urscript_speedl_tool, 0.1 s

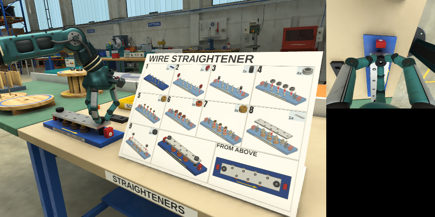R -210 220 680, -8 100 -4, -89 -9 -45, 23, tips 0 -19 152, 17 10 152, -18 10 152. Base. Camera 295, -1 28 96, 100 5 0

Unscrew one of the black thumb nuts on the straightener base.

speedl(in_tool([-0.001, 0.003, 0.003, 0.01, -0.06, 0.65]), a=5)
rq_move(216)
set_thumb([0.000, -0.038, 0.012])
set_index([0.045, 0.025, 0.015])
set_middle([-0.045, 0.025, 0.015])
set_base([0.000, 0.000, 0.00])
